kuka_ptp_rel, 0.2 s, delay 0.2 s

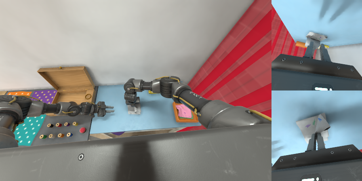R joints 58 -2 -96 68 -78 -37 162, 456 -22 91, 12 -12 -99, -2 -99 11, 7. L joints 59 44 -123 93 5 9 -132, 420 167 105, 15 -76 -63, 98 19 0, 24. Torso joints 916. Base. Head -5 57. Camera 120 -6 838, 54 -5 -84, -9 -100 0

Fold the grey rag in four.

R: PTP_REL {A1 -0.53, A2 -1.94, A3 -0.65, A4 -3.65, A5 1.29, A6 0.26, A7 -1.74}
R: GRIP(4.3)
